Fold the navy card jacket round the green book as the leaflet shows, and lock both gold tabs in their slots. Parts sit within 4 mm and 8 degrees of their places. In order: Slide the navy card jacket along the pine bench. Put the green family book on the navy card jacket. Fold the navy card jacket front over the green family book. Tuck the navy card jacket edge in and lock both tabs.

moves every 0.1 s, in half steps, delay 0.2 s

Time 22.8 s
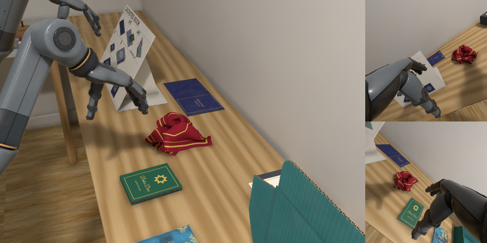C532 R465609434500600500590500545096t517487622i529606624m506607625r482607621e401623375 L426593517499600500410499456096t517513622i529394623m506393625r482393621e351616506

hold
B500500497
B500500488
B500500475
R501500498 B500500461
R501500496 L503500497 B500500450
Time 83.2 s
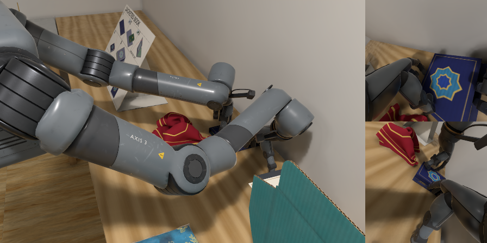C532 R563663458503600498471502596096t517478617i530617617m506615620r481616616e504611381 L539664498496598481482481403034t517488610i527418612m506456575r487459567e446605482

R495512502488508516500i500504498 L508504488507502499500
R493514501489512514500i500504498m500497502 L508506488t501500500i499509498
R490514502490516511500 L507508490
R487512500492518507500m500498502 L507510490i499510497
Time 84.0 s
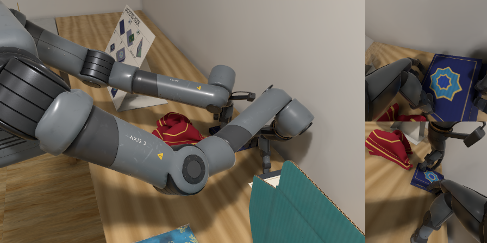C532 R560663458491599496486503599096t517478617i530613619m506616620r481616616e503612381 L539665497497599485483485403034t517488610i527418612m506456575r487459567e446606481

R487510505495512497500i501511494 L508516488
R490510506494506484500i501512494m500497501 L508520488500504500500i499511498
R492512507496500480500i501513494 L507522490
R494512508496498489500i501514494m500498500 Lt502499502i499512498
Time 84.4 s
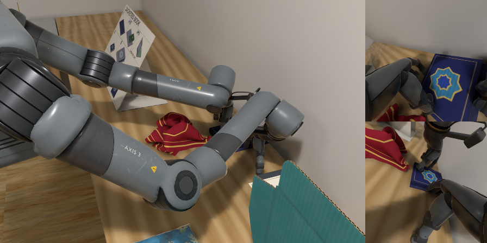C532 R558663458492600497499503600096t517478617i530610620m506616620r481616616e499617376 L539665497497599485483485403034t517488610i527419611m506456575r487459567e446605481

Rm500500499
R497510512i501513493m500502499
hold
Ri502514492 L506522487i499512498
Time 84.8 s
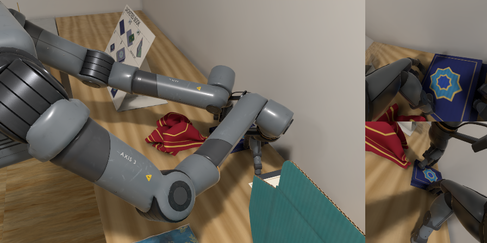C532 R557663457502600496501504600096t517478617i530612620m506613621r481616616e497619373 L540665497497599485482485403034t517488610i527419611m506456575r487459567e446606481

hold
R498506508i502515492m500502499 L504522491i499513498
R503502499 L501520498
R506496492i502515492 L499516502t503499503
R510490489 L497508505
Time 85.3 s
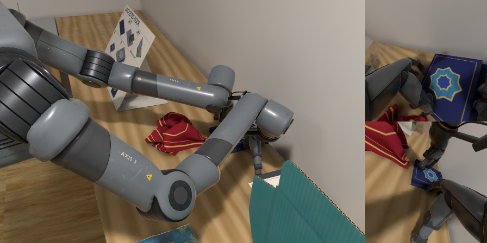C532 R557663457502600495501505600096t517478617i530613619m506615620r481616616e497619373 L540665498497599485482485403034t517488610i527419611m506456575r487459567e446606481

R508482488i501509494m500499500 L495496506t502497502
R509470486i501505496 L495480506t501496501e493498519
R504454482500498500500i500500499 L487460514503504499500t500496500i500504499
R496432476500496500500i499491505 L466446528503512499500t498500498i500493501
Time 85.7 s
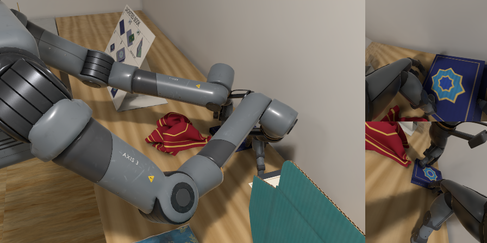C532 R559662455501600494500506600096t517478617i531624614m506616619r481616616e498619371 L539664499497599484481483403032t519489612i526426611m506456575r487459567e445606483

R490424475500494500500i499490506 L449444542502518501500i501490502
R488426479500494500500i499492505 L441446549502522501500i501491501
R491438482500496500500 L441448549502524501500
R493456488500496500500 L445454545500522500500
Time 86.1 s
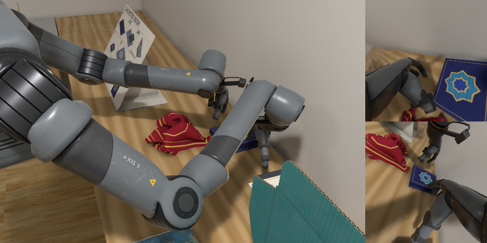C532 R558649450502600495497505600096t517478617i530619616m506616619r481616616e500617367 L533654504496599486473485405030t518487611i527425611m506456575r487459567e437609493

R495474491 L453462537499518502500
R499488497 L467472526501512503500
R501496498 L481482515502508501500
L492494507
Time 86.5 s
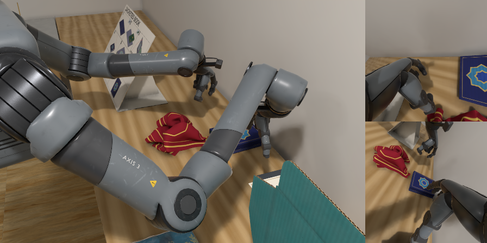C532 R556639447503600495494505600096t517478617i530615619m506616619r481616616e501616364 L522644514494599487459486410033t517487610i527420611m506456575r487459567e425611504

L496498503
hold
hold
hold
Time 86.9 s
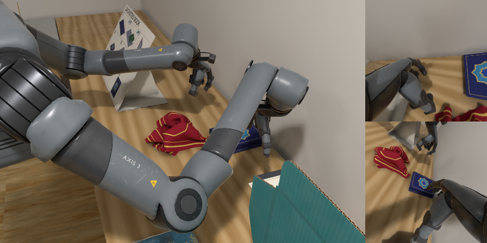C532 R556638447502600495494505600096t517478617i530615619m506616619r481616616e501616364 L519641516494599488455487412033t517487610i527420611m506456575r487459567e422611506

hold
hold
hold
hold
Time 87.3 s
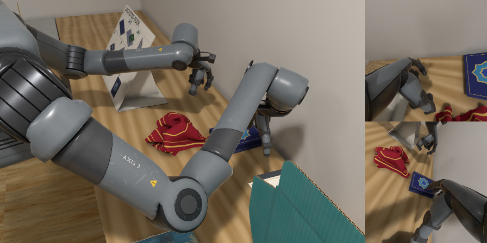C532 R556638447502600495494505600096t517478617i530615619m506616619r481616616e501616364 L519641516494599488455487411033t517487610i527420611m506456575r487459567e422611506

hold
hold
hold
hold
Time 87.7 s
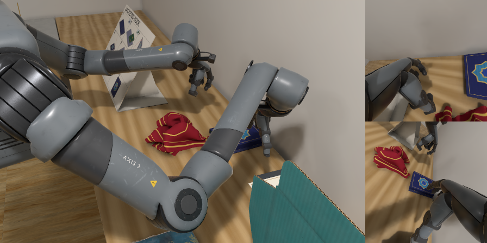C532 R556638447502600495494505600096t517478617i530615619m506616619r481616616e501616364 L519641516494599488455487411033t517487610i527420611m506456575r487459567e422611506

done
